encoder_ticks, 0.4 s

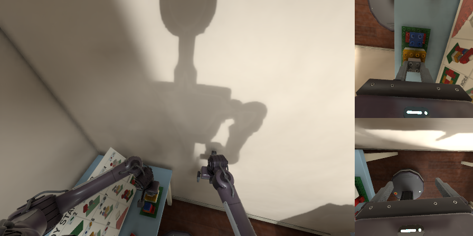R joints -4 2 -15 98 6 -94 9, 420 -139 148, 0 0 -100, 0 -100 0, 110. L joints 18 40 -51 96 -72 -49 114, 346 180 100, 0 0 -100, 8 100 0, 30. Torso joints 915. Base. Camera 137 10 872, 73 8 -68, 10 -99 0
2003,2065,1873,3161,2121,983,2151,110,2257,2504,1463,3141,1232,1491,3344,30,915,0,0,2048

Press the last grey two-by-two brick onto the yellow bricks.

2006,2065,1873,3157,2121,983,2151,110,2253,2499,1453,3115,1270,1493,3308,19,915,0,0,2048
